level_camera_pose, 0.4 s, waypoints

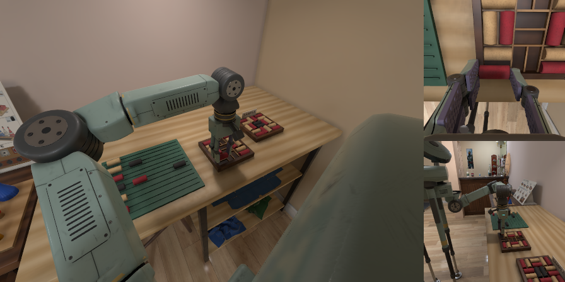R 37 405 413, 0 100 0, 87 1 49, 43. Base. Camera 474, 0 65 76, 100 0 0
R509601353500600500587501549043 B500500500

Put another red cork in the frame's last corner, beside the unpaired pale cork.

R511602353500600500587500549039
